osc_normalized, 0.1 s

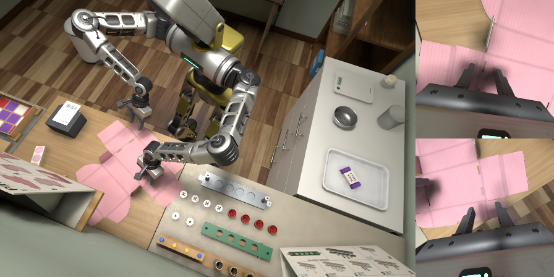R 388 -91 94, 43 0 -90, -3 -100 -2, 46. L 519 111 28, 34 -1 -94, -3 -100 0, 46. Base. Camera 594 442 1057, -35 -23 -91, -65 76 6

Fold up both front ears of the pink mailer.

[-0.001, 0.000, -0.042, 0.000, 0.000, 0.000, 0.17, 0.000, 0.000, 0.000, 0.000, 0.000, 0.000, 0.16, 0.000, 0.000, 0.000]
